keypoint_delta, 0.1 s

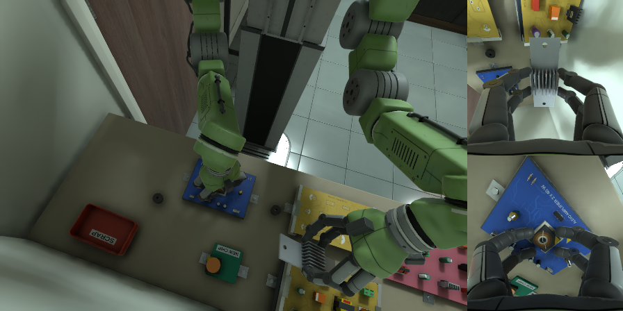R -3 635 200, 0 100 0, 88 0 47, 29, tips 18 -23 130, 18 22 131, -18 22 130, -18 -23 130. L 171 455 11, -49 85 -20, -20 -34 -92, 38, tips 18 26 146, 18 -28 146, -18 -28 146, -18 26 146. Base. Camera 658, 5 91 42, 100 -5 0

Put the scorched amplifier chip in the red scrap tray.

R500502501495500497503500502t500500500i500500500m500500500r500499500 L500500500503504514497494487t500474490i500536485m500536484r500467487 B500500500
